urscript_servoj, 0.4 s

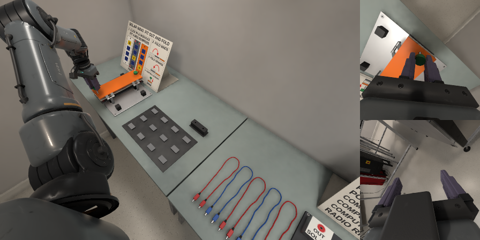R joints -55 56 -92 135 -72 -93 13, -416 -257 949, -78 -20 -59, 15 86 -49, 94. L joints 24 119 -102 66 -22 51 122, -36 853 899, 0 -1 -100, -81 58 -1, 24. Torso joints 335. Base. Head 72 52. Camera 184 71 1462, 20 59 -78, 95 -32 0
servoj([-0.9555, 0.9773, -1.6056, 2.3626, -1.2587, -1.6283, 0.2192]) # right
rq_move(0) # right
servoj([0.4125, 2.0849, -1.7737, 1.1458, -0.3791, 0.8824, 2.1213]) # left
rq_move(189) # left
set_torso([0.335])
set_base([0.000, 0.000, 0.0000])
set_head([1.2479, 0.9018])

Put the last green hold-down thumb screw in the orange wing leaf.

servoj([0.4318, 2.0655, -1.7924, 1.1366, -0.3741, 0.8701, 2.1224]) # left
rq_move(219) # left
